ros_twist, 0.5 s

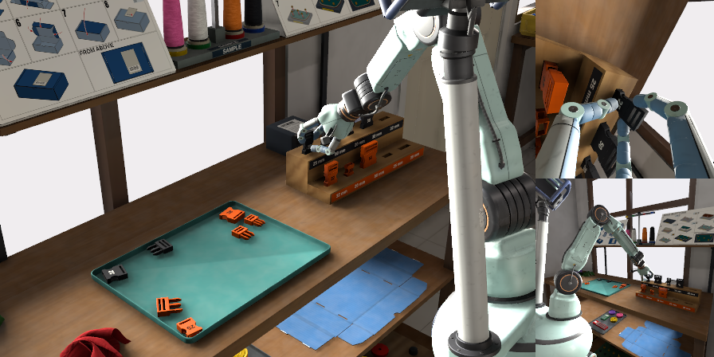R 548 -151 136, 70 4 -71, 71 -12 69, 30, tips 0 -20 144, 22 9 145, -22 10 145. Base. Camera -492 1137 879, 61 -65 -46, -73 -68 -1

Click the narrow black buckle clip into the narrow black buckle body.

twist: {linear: {x: 0.000, y: 0.000, z: -0.006}, angular: {x: 0.00, y: 0.00, z: 0.00}}
gripper: {position: 0.037}
thumb: {thumb_x: 0.000, thumb_y: -0.017, thumb_z: 0.005}
index: {index_x: 0.021, index_y: 0.011, index_z: 0.007}
middle: {middle_x: -0.020, middle_y: 0.011, middle_z: 0.007}
cmd_vel: {linear: {x: 0.000, y: 0.000}, angular: {z: 0.000}}
